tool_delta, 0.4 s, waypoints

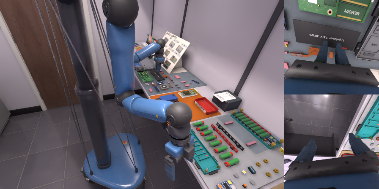R 155 513 269, 16 97 -20, 78 0 63, 94. L 151 553 1128, 0 100 1, -32 -1 95, 24. Base. Camera 602, 2 59 81, 100 -3 0

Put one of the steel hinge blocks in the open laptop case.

R500500500 L443346498501500500500 B500500500
